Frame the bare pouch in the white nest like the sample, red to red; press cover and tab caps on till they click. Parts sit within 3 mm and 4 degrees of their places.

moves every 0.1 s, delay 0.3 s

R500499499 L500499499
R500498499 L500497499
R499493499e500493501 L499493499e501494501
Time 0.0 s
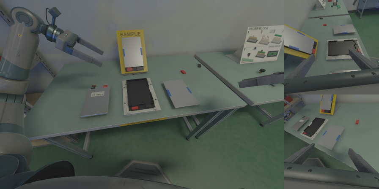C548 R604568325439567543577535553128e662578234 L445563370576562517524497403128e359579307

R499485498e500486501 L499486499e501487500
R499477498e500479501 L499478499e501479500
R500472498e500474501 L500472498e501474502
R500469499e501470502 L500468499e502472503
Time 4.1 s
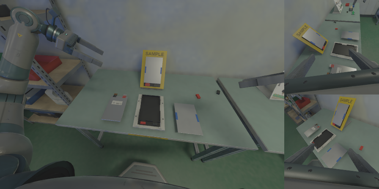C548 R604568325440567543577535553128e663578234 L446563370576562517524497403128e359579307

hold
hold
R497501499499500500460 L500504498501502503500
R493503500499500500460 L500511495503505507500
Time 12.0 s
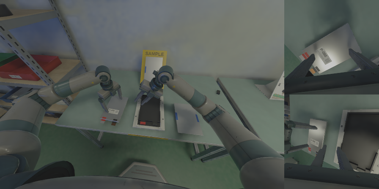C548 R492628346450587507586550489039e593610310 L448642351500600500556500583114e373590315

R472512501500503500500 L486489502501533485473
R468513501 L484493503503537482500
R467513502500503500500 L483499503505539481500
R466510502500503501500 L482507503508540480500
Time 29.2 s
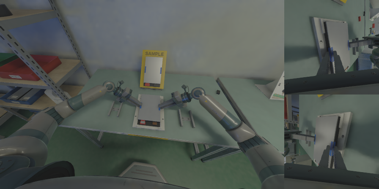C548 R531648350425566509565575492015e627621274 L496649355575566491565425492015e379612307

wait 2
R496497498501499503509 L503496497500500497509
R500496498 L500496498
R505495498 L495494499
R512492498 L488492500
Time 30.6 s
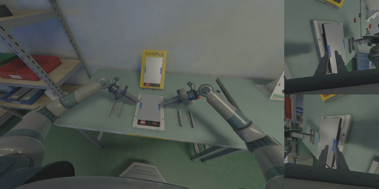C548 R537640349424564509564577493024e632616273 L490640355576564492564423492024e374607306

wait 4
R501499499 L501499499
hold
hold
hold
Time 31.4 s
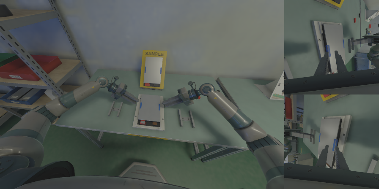C548 R538639349424564509564577493024e632616272 L489639355576564491564423492024e374607306

R504497498500501500500 L504495500503502500528
R510493497 L510490503507505500500
R521487496 L521483507514510499500
R532482494500502501500 L533480512521516499500
R544477493 L545484517529521499500
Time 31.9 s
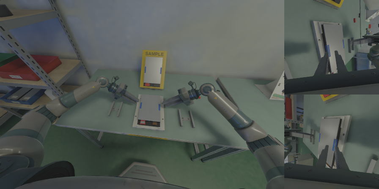C548 R538639349424564509564577493024e632616272 L490639355576564491564423491036e374607307

R552474491500503501500 L553491521535525499500
R556471491500503501500 L558498523538527500500
R557470490500503501500 L559503523539528500500
R557469490500503501500e522477476 L559505523539529501500
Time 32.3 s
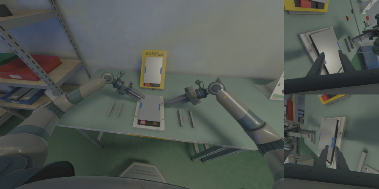C548 R549633348424564510563577492024e639611267 L500633360576565493559428463052e383607314

R556469490500503501500 L557506523539528501500
R551472491500502501500 L552504521535526501500
R544476492500502501500 L544502518530522501500
R531482494 L531500514522516501500
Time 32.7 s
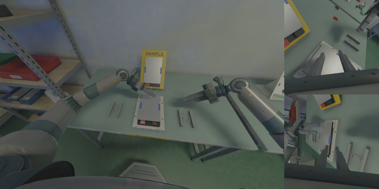C548 R569623345423563514562578489024e648602257 L521634368574567498536457417052e401608325

R519488496 L520499509515510501500
R508493498 L509498504508505500500
R503496499500500500500
L499499499501500500500
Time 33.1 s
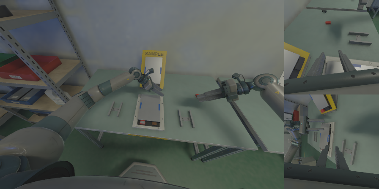C548 R586614342423562516560579488024e654594250 L538635375573568502509493401052e416606331

L499499499
hold
hold
hold
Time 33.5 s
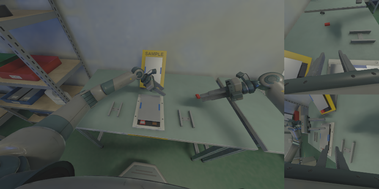C548 R589613342423561516560579487024e655593249 L541635376573568503504500400052e419605332

R498499499 L498499499
R497499499
hold
hold
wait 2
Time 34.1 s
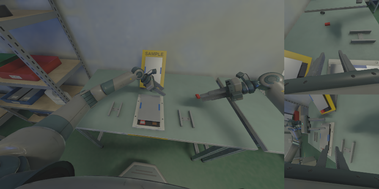C548 R588613342423561516560579487024e655593249 L541635376573568504505500400052e419605332

B501494500
B503484500
L501499499 B506473500
B508462500
B510453499
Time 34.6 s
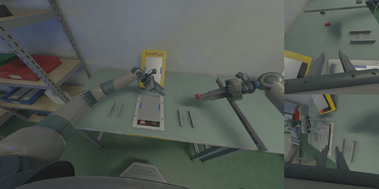C548 R588613342423562516560579487024e655593250 L541635376573568504505500400052e420605332

B511447499
B512442500
B513439500
B513438500
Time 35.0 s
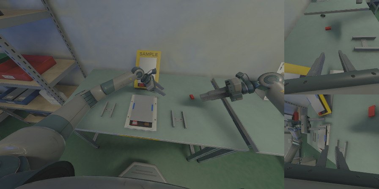C548 R589613342423562516560579487024e655593250 L541635377573568504505500400052e420605332

B513440499
B512444499
B510450499
B508457500
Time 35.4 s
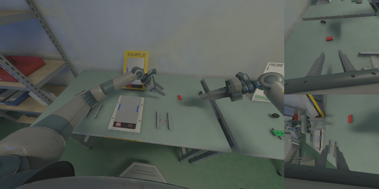C548 R588613342423561516560579487024e655593249 L541635376573568504505500400052e419605332

B507467500
B505477500
B503488500
hold
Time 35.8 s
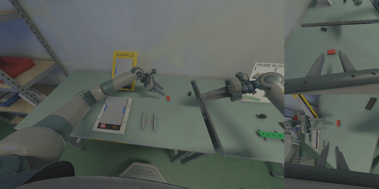C548 R587613341423561516560579487024e653593249 L540635376573568504505500400052e417605332

hold
hold
hold
hold
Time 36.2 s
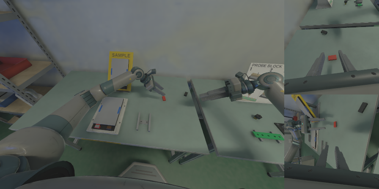C548 R587613342423561516560579487024e654593250 L540635376573568504505500400052e417605332

hold
hold
hold
L500502499
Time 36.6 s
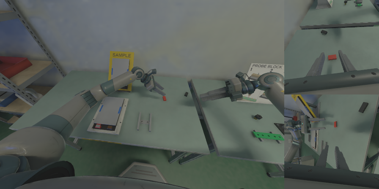C548 R588613342423561516560579487024e655593249 L541635376573568504505500400052e419605332

L502507499
L504516500
L506523501
R499499499 L508529501
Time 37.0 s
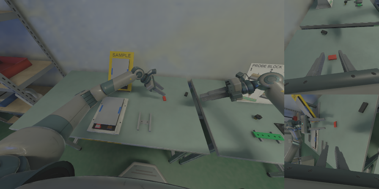C548 R588613342423561516560579487024e655593250 L541635376573568504505500400052e419605332

L509532501
L508529501
L506524501
L505516500
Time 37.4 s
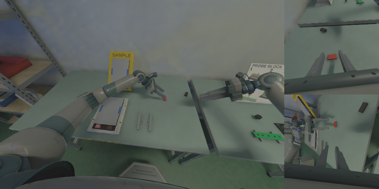C548 R588613342423561516560579487024e655593249 L543643377573568503505500400052e421609331

L503511499
L501505499
hold
hold
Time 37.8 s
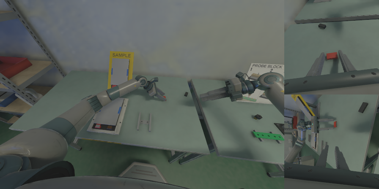C548 R588613342423561516560579487024e654593249 L546653377573568503505500400052e425613329

L499499499
hold
R499499499500500500528 L499499499500500500460
L499499499500500500460
L499499499500500500490
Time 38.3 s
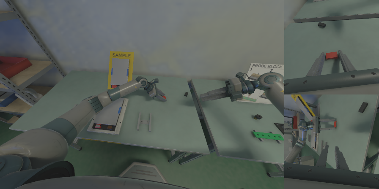C548 R588613342423561516560579487024e655593249 L546654377573568504505500400052e426613328

L499498499500500500490
L499497499500500500490
L499492499
R499499500501500500500 L498485498
R499503504504500499500 L492473495500499499500
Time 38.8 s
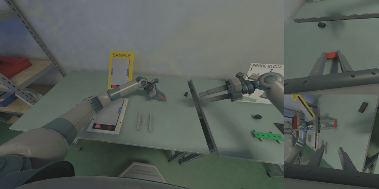C548 R588613342423561516560579487052e655593250 L546654377573568504505500400042e426613328

R500510511510501498500 L482463489500498499500
R501520523519502496500 L466459481500497499500
R503530533527503494500 L451460476500495499500
R505537541533504491500 L439465482500494498500
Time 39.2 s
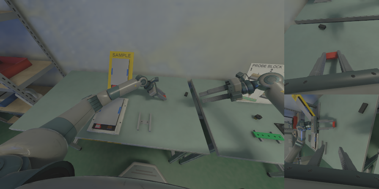C548 R588613342423561517560579489052e654593249 L546650377573568504505500400042e424612329

R508540545535504489500 L432470492499493498500
R510539546534504487500 L427481501499493498500
R512536545532503485500 L424490505500492498500
R512531541529501484500 L423497502500491498500
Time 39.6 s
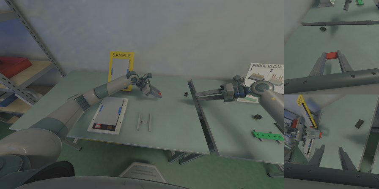C548 R590623353427558536565575509052e652600246 L530636371573567509512501401042e406608327

R511526536525498483500 L422499496500491498500
R510519531521494483500 L422499491500491498500
R508514528518491482500 L422499489500492498500
R506508524515487483500 L423499489501492498500
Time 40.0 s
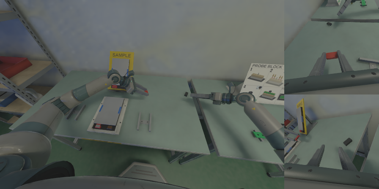C548 R594637369438550560577554534052e646612244 L504631372574566517522500402042e383605317

R505505521512483483500 L424500489501492498500
R504500517509479484500 L424499489501491499500
R503496513507477485500 L425499489500492499500
R502492509506477487500 L432497490500493499500
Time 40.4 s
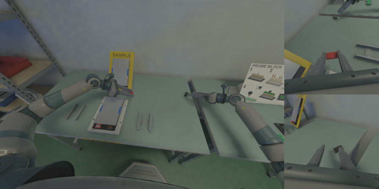C548 R597643380441548565580527553052e641618251 L476631369573564525533500405042e361599299

R502492506504479489500 L442495492500494499500
R502493504503484492500 L458495494500495499500
R501495502502490495500 L472496496
R500497501501495498500 L486497497500498500500
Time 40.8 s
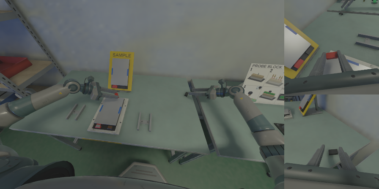C548 R599642386434553553566507575052e638614265 L450631365571562533542500409042e345585280

R501498500500498499500
hold
hold
hold
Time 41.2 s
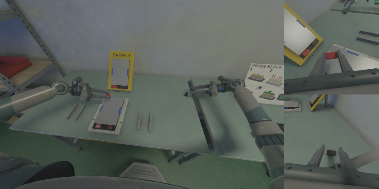C548 R599641387431557544554500584052e637610273 L437629364570562536546500411042e339577272

hold
hold
R501499498 L502499499
R502499498
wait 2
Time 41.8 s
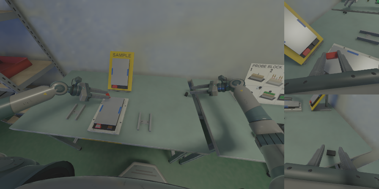C548 R599641387431557543553500585052e636610273 L437629364570562537547500412042e339576271

hold
R499502501
R497507502
R494516505
R492523506
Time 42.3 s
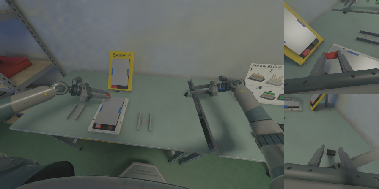C548 R600641387431557543553500585052e637610273 L438629364570562537547500412042e339577272

R491526507
R492524506
R493518504
R495512502
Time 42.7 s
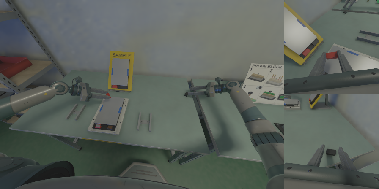C548 R598647389430557543553500585052e634611275 L438629364570562537547500412042e339577272

R498507500
hold
hold
hold
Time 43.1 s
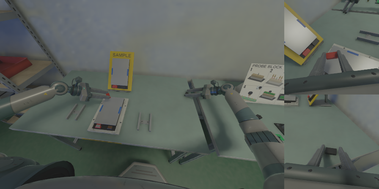C548 R595653391430557543553500585052e631614277 L438629363570562537547500412042e339577272

R500498499500499500460
R500498499500499500460
R500499499500500500460
R500499499500500500490
R500498499500500500490
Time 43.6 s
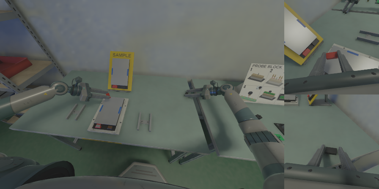C548 R595654391430557543553500585042e630614277 L438629363570562537547500412042e339577272

R500492499500500500490
R500485498501500500500 L502500499
R503474493504500500500 L512500501501499500500
R505467487507499501500e512500482 L527501503500498500500
